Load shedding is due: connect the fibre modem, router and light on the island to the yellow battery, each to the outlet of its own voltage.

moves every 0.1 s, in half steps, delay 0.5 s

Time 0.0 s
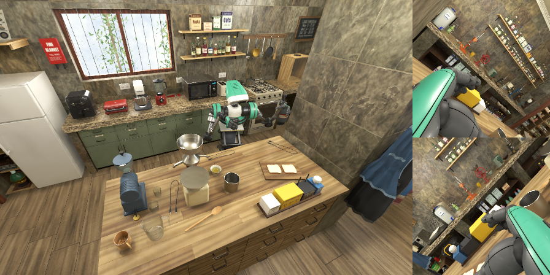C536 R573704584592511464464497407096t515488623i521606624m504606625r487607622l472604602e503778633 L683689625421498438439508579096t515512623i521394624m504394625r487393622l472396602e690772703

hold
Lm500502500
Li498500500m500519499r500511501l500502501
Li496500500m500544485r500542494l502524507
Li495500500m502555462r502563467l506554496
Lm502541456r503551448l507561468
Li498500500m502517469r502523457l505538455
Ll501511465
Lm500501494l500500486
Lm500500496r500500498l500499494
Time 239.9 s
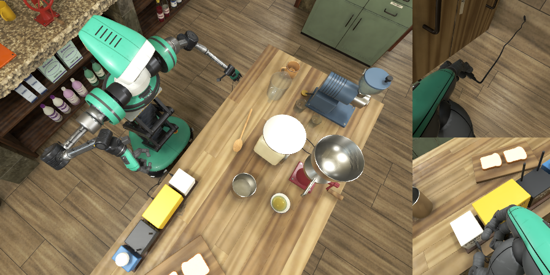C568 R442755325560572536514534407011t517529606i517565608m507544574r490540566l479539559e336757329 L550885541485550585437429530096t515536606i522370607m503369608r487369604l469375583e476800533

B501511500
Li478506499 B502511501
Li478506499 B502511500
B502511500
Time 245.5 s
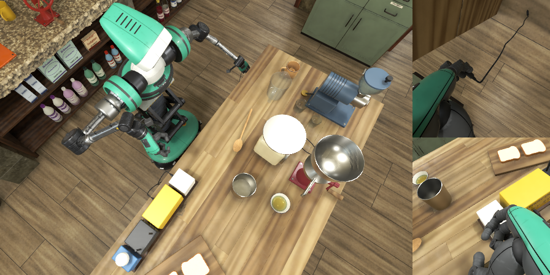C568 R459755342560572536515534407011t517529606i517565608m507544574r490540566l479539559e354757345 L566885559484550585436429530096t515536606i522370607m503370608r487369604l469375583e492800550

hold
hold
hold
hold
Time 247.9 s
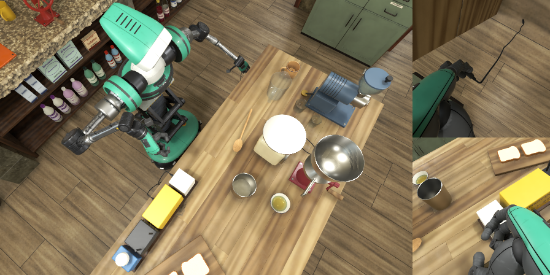C568 R459755342560572536515534407011t517529606i517565608m507544574r490540566l479539559e354757345 L566885559484550585436429530096t515536606i522370607m503370608r487369604l469375583e492800550

hold
hold
hold
hold
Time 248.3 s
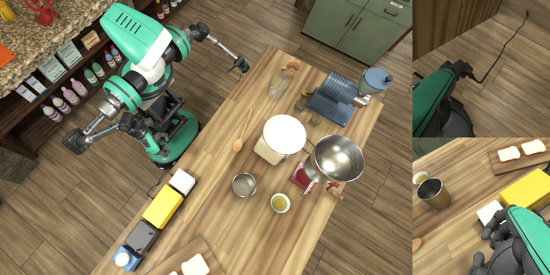C568 R459755342560572536515534407011t517529606i517565608m507544574r490540566l479539559e354757345 L566885559484550585436429530096t515536606i522370607m503370608r487369604l469375583e492800550

hold
hold
hold
hold
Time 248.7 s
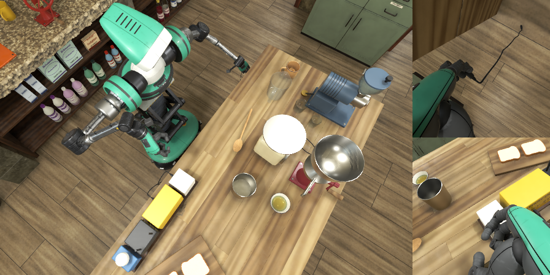C568 R459755342560572536515534407011t517529606i517565608m507544574r490540566l479539559e354757345 L566885559484550585436429530096t515536606i522370607m503370608r487369604l469375583e492800550

hold
hold
hold
hold
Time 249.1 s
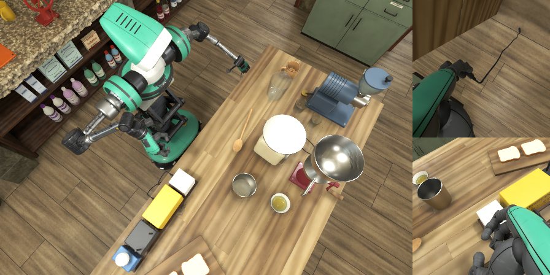C568 R459755342560572536515534407011t517529606i517565608m507544574r490540566l479539559e354757345 L566885559484550585436429530096t515536606i522370607m503370608r487369604l469375583e492800550

hold
hold
Li478505498
hold
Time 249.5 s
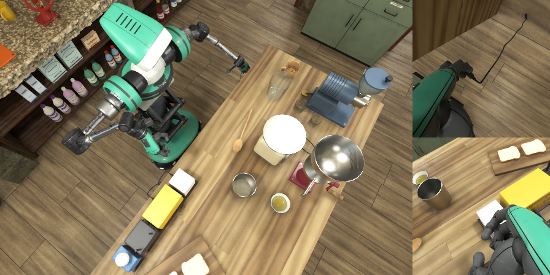C568 R459755342560572536515534407011t517529606i517565608m507544574r490540566l479539559e354757345 L566885559484550585436429530096t515536606i522370607m503370608r487369604l469375583e492800550

hold
hold
Li478505499
hold
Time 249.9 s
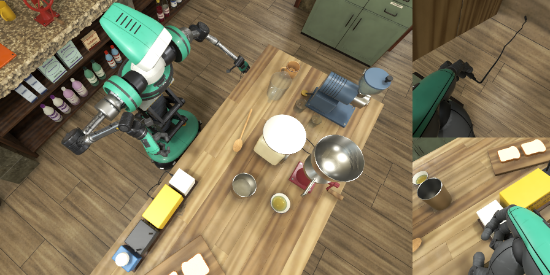C568 R459755342560572536515534407011t517529606i517565608m507544574r490540566l479539559e354757345 L566885559484550585436429530096t515536606i522370607m503370608r487369604l469375583e492800550

hold
hold
hold
hold
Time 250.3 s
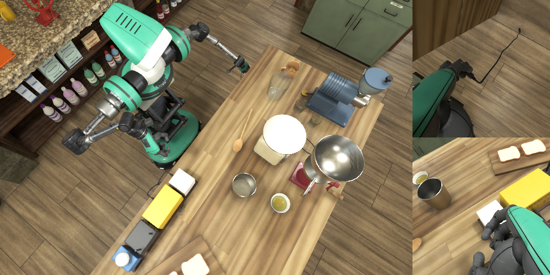C568 R459755342560572536515534407011t517529606i517565608m507544574r490540566l479539559e354757345 L566885559484550585436429530096t515536606i522370607m503369608r487369604l469375583e492800550

hold
hold
hold
Li478506500
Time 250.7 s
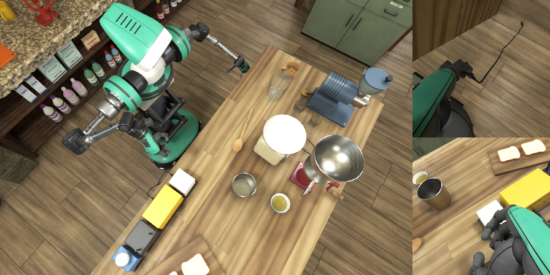C568 R459755342560572536515534407011t517529606i517565608m507544574r490540566l479539559e354757345 L566885559484550585436429530096t515536606i522370607m503369608r487369604l469375583e492800550

hold
hold
Le490514496
Le483526491
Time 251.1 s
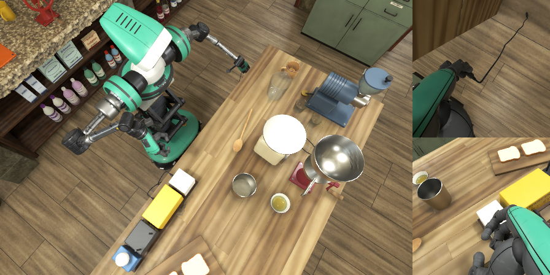C568 R459755342560572536515534407011t517529606i517565608m507544574r490540566l479539559e354757345 L566885559484550585436429530096t515536606i522370607m503369608r487369604l469375583e492800550

R497500497 L499494499499498499500m522502499e480524494
R490506487 L496476493493496499500e483504508
R480512474 L489452486486492500500
R469518460501502496500 L483422477476486498500i478506499
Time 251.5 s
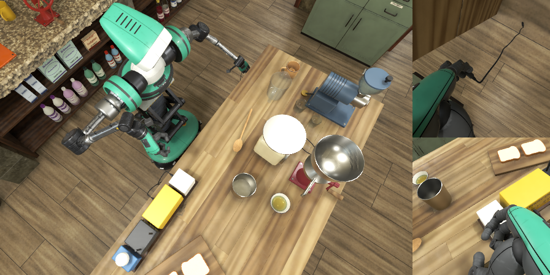C568 R459755342560572536515534407011t517529606i517565608m507544574r490540566l479539559e354757345 L566885559485550585436429530096t515536606i522370607m503369608r487369604l469375583e492801550

R461522449501504493500 L478402469469480500500
R455524443502504490500 L475394466466478500500
R457524442500504492500 L475394466466480500500
R458526443500504492500 L476394464466480500500i478505498
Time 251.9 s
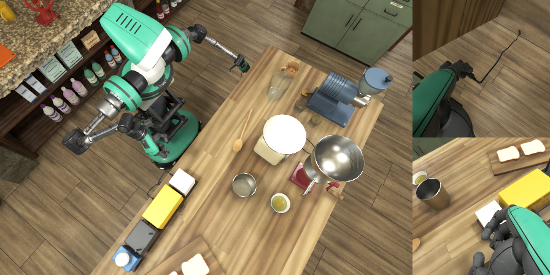C568 R457756338560572536515534407011t517529606i517565608m507544574r490540566l479539559e353760346 L565879556481556580435432533096t515536606i522370607m503370608r487369604l469375583e488802552

R460526444501504493500 L476396462466478500500
R458524443501504493500 L475396460467478501500m522502498e484504501
R457524444500504492500 L475396460466478503500e492504500
R457526444502504490500e487536524 L475398457465478501500m522501498e497510494
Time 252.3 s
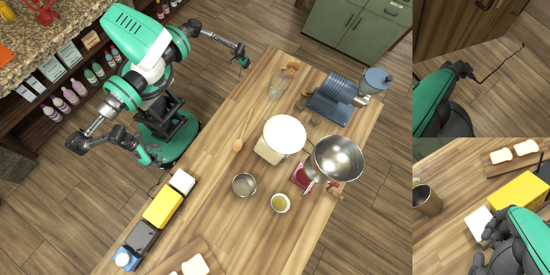C568 R448761327565567535515534407011t517529606i517565608m507544574r490540566l479539559e349774349 L559858548473575561429442540096t515536606i522371607m503370609r487369604l469375583e479798558

R460526444503504492500 L476400453465478501500e501512493
R460524444501504493500 L478402449466480500500e507502496
R460524444500504492500 L479404445466480500500e513502496
R458526446500504492500 L478408440465480501500
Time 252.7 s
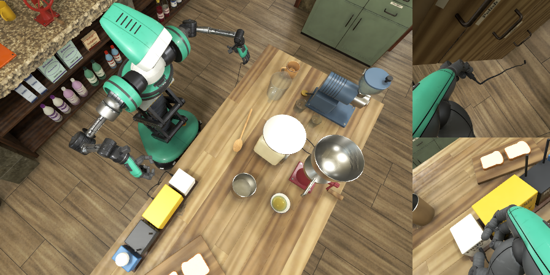C568 R440766316570563534515534407011t517529606i517565608m507544574r490540566l479539559e347784354 L554839541467585540424451542096t515536606i522371607m503370608r487369604l469375583e474799558

R459524447500504492500 L479408436465480501500
R471518459501504493500 L482410433466482500500
R482514473501502496500 L484414429466486500500i478504499
R492506489 L485418428465494495500
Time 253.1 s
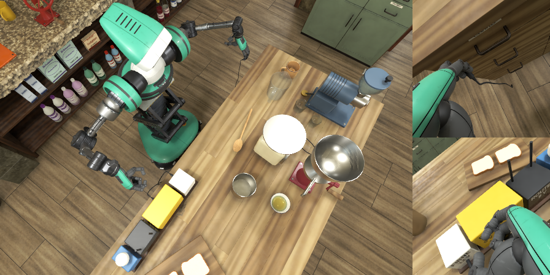C568 R431771303575557533515534407011t517529606i517565608m507544574r490540566l479539559e345790358 L548817528464593509416463541096t515536606i522371607m503370608r487369604l469375583e475801557

R497500497 L488418425463504491500m523501498
L489422421463508488500
L492428418463508488500
L492434412463508488500e523500489
